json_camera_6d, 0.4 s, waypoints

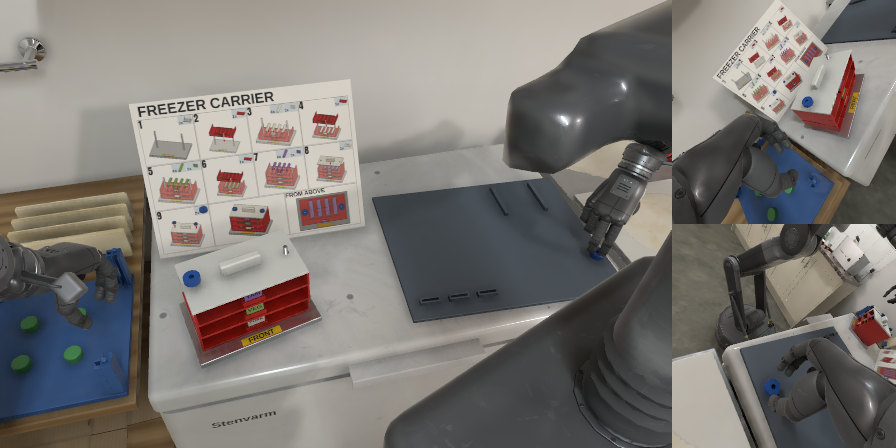R 515 34 1018, 0 72 69, -68 50 -53, 36, tips 15 21 124, 24 73 126, 6 72 125, -10 40 66, -21 39 59. L -332 114 731, 0 72 69, -24 67 -70, 31, tips 15 -24 124, 23 -70 125, 6 -70 125, -10 -40 66, -21 -39 60. Base. Camera 782, 0 -72 -69
{"right": {"position": [0.515, 0.034, 1.018], "rotation": [0.731, 0.472, -0.492, -0.682, 0.502, -0.532], "gripper": 0.036, "thumb": [0.015, 0.021, 0.124], "index": [0.024, 0.073, 0.126], "middle": [0.006, 0.072, 0.125], "ring": [-0.010, 0.040, 0.066], "little": [-0.021, 0.039, 0.059]}, "left": {"position": [-0.332, 0.114, 0.731], "rotation": [0.971, 0.166, -0.174, -0.241, 0.673, -0.699], "gripper": 0.031, "thumb": [0.015, -0.024, 0.124], "index": [0.023, -0.070, 0.125], "middle": [0.006, -0.070, 0.125], "ring": [-0.010, -0.040, 0.066], "little": [-0.021, -0.039, 0.060]}, "base": [0.000, 0.000, 0.000]}

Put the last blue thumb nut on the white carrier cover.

{"right": {"position": [0.513, 0.054, 1.038], "rotation": [0.731, 0.472, -0.493, -0.683, 0.503, -0.530], "gripper": 0.036, "thumb": [0.015, 0.021, 0.124], "index": [0.024, 0.073, 0.126], "middle": [0.006, 0.072, 0.125], "ring": [-0.010, 0.041, 0.066], "little": [-0.021, 0.039, 0.059]}, "left": {"position": [-0.332, 0.114, 0.731], "rotation": [0.971, 0.165, -0.175, -0.241, 0.674, -0.699], "gripper": 0.031, "thumb": [0.015, -0.024, 0.124], "index": [0.023, -0.070, 0.125], "middle": [0.006, -0.070, 0.125], "ring": [-0.010, -0.040, 0.066], "little": [-0.021, -0.039, 0.060]}, "base": [0.000, 0.000, 0.000]}
